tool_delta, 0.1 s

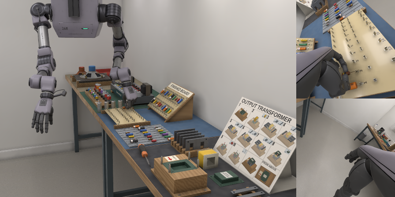R -493 615 1684, -1 100 0, -3 0 -100, 96, tips 15 -12 123, 26 105 124, 5 106 125, -16 106 122, -40 102 103. L -131 676 2213, -16 96 23, -56 -28 78, 0, tips 15 -38 108, 22 -55 110, 5 -45 63, -12 -42 56, -28 -39 51. Base. Camera 1516, 0 27 96, 100 -1 0

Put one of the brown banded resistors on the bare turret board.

R500500500 L500499504t501495497i499506497m500500501r500500500l500500501 B500500500
